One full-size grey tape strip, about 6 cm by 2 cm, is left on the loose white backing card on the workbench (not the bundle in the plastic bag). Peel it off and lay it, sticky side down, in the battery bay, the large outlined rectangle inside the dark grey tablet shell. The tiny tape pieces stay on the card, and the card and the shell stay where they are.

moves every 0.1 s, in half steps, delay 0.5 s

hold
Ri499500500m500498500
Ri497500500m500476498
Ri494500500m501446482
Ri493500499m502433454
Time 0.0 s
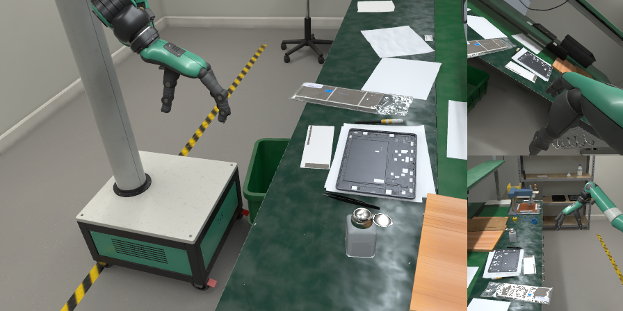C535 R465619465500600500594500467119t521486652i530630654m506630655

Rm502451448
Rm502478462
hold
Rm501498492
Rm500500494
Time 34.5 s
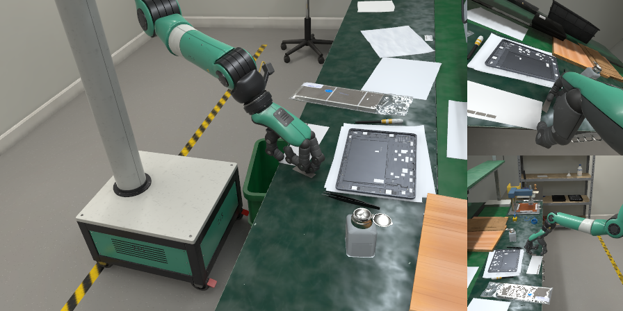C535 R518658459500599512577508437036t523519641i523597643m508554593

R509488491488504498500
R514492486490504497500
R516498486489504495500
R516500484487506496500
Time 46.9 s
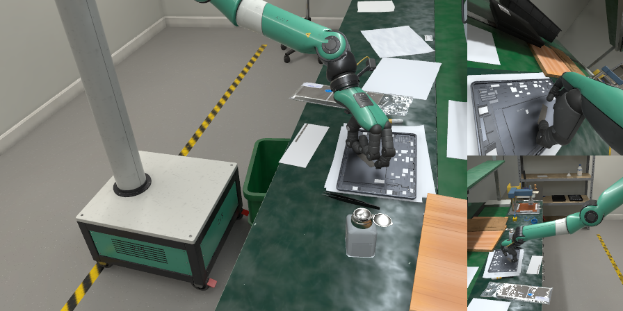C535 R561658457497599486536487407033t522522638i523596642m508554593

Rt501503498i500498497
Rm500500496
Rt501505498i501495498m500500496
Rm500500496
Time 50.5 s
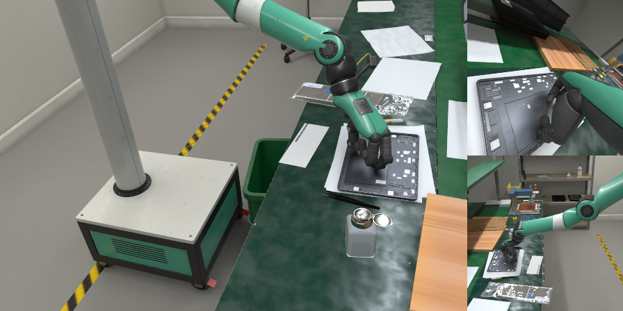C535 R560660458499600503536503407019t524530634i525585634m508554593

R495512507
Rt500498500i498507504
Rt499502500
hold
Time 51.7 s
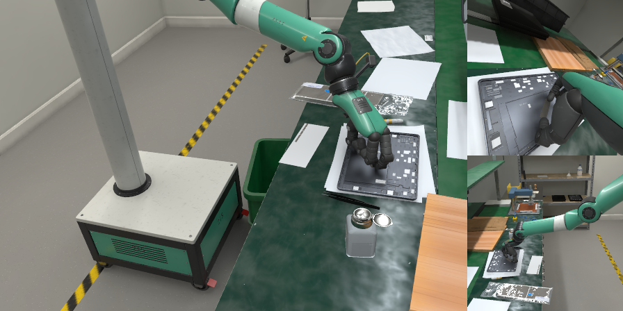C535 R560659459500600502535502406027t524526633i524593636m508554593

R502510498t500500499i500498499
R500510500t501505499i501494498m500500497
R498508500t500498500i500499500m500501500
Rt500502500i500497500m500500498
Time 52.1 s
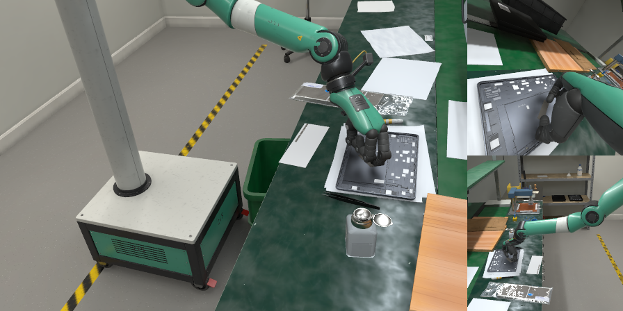C535 R559659459503600500535499406019t524531633i525586635m508554593

R498506502t499499502i499504502m500500502
Rt499499502i499505502
Ri499506502
R498504500498498500500t500496501i499507502
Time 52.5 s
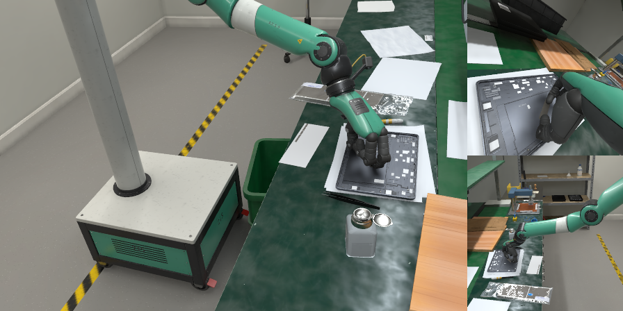C535 R560661459503600500535499406014t525533632i526581634m508554591

R496484503496484501500t500490501i498513502
R493460505494472501500t499484507i496519507
R478448513492466499500t498489506i498510506
R456456528492466499500t499495505i499502504
R431474542494466499500i501496500
R418492548494464499500
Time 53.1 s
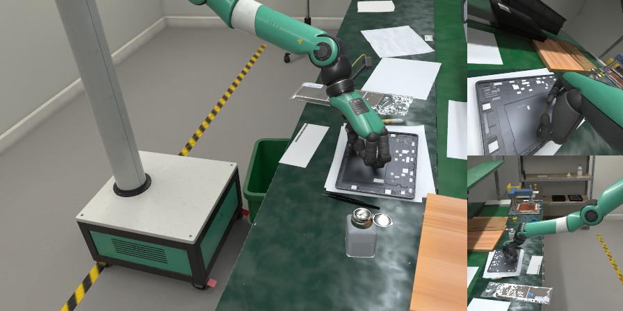C535 R560660459503600499537498407018t524532633i525586635m508554593

R410500551494464501500i500498500
R411500553494466501500
R418506550494466501500
R427514543494466501500
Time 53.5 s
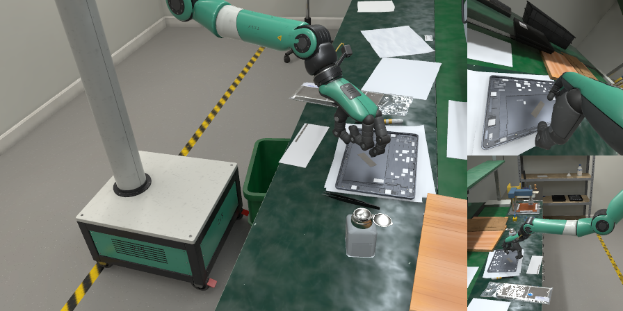C535 R553650463505600494559492420037t523519640i523599642m508554593

R455530525494466501500
R481544511494468501500
R496532503496480501500
R498510500
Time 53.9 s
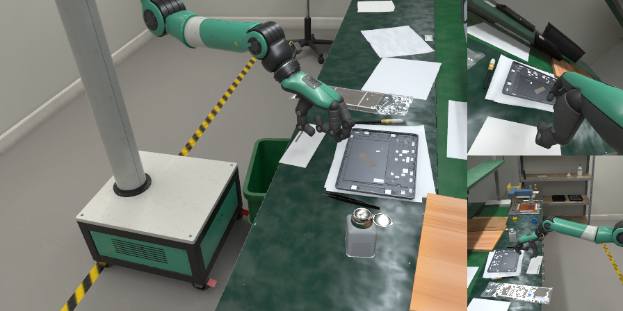C535 R533650474507599490579488439035t523520640i523596642m508554593

hold
R500500500
hold
R502504500
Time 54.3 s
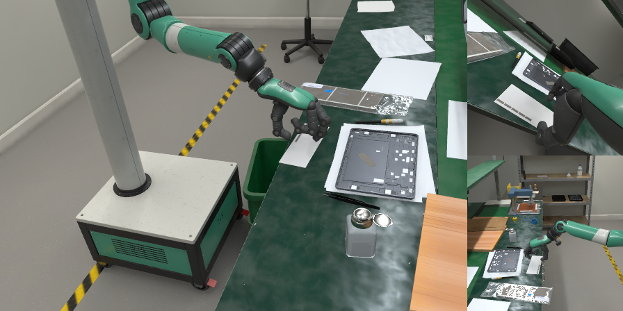C535 R525657479510599486591486461035t523520640i523596642m508554593

R502508500
R504508499
R504504497
R507504495
R511504492
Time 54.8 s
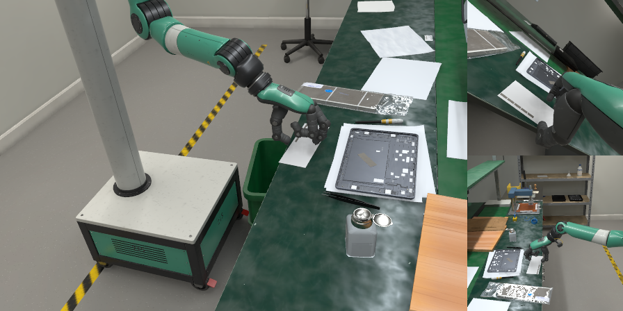C535 R525657479510599486591486462035t523520640i523596642m508554593

R515502492
R517502490
R517502490t501500500
R517502490
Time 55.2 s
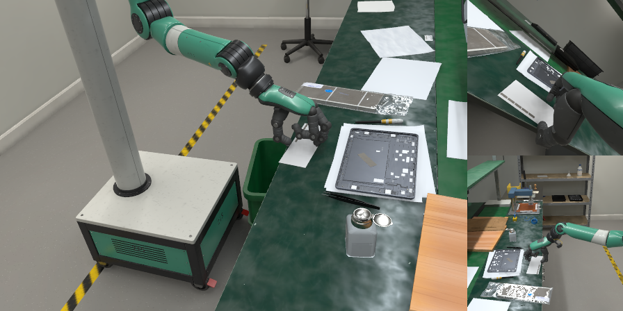C535 R526658478509599486591486462035t523520640i523596642m508554593

R517502490
R517502490
R513502492t500501500
R511502494
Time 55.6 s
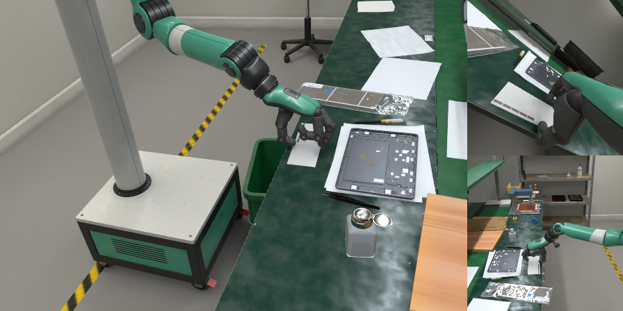C535 R529658476509599486591486462035t523520640i523596642m508554593

hold
hold
hold
R487482508t498495508i498506509
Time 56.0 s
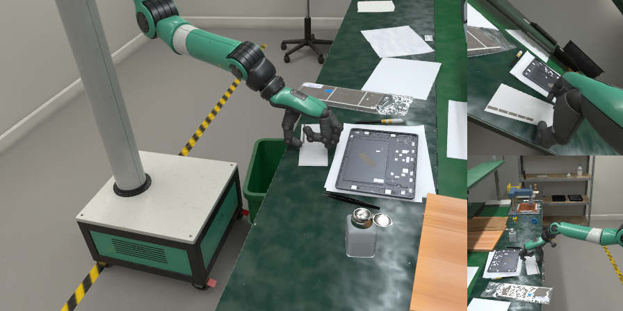C535 R533658474509599486591486462035t523520640i523596642m508554593

R474458516t498489514i499507513
R468432519t495486512i499513511
R468414519t500491505i500509504
R463408521t503496501
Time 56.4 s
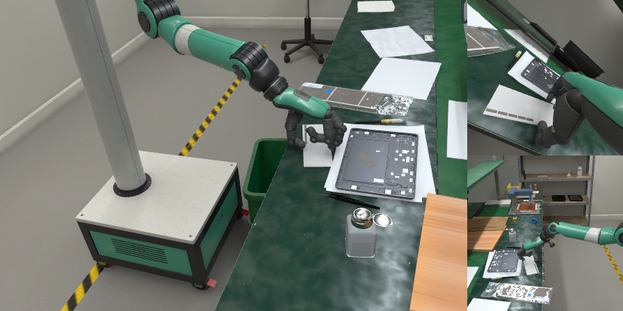C535 R534658474509599486591486462035t523520640i523596642m508554593

R461412524t504497500
R465422521
R470440518t498499500
R483466510t498500500
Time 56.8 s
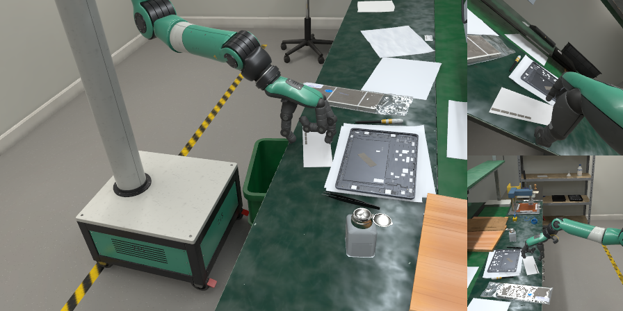C535 R528647477510598486591485462053t520508653i521608655m508554593

hold
hold
hold
hold
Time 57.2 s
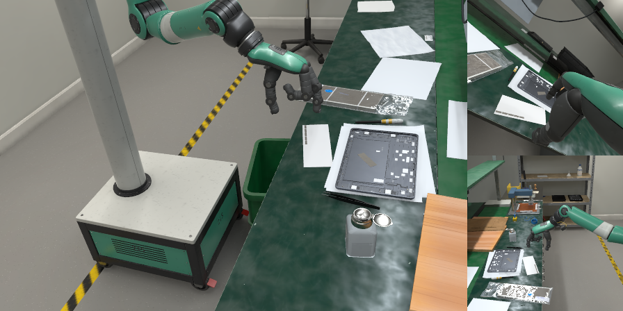C535 R520629482510598486591485462058t524504653i521611654m508554593

hold
hold
hold
hold
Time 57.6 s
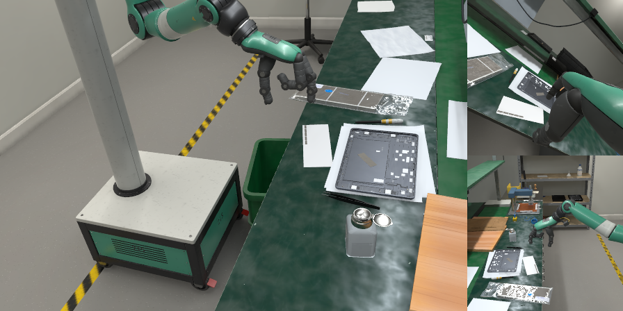C535 R519626483510599486591486462058t522504653i521611654m508554593

R500498500
hold
hold
hold
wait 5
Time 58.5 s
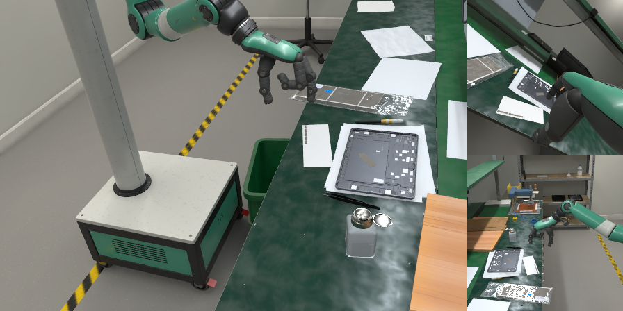C535 R519626483510599486591486462058t522504653i521611654m508554593

hold
hold
hold
hold
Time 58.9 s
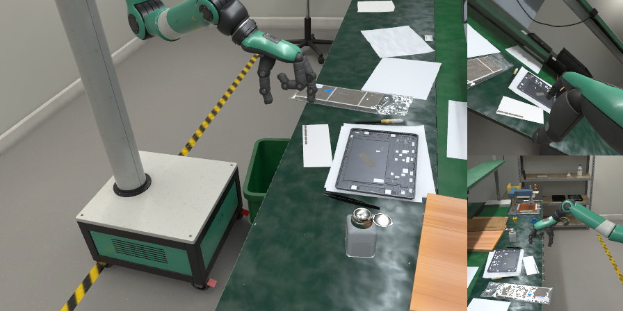C535 R519626483510599486591486462058t522504653i521611654m508554593

done
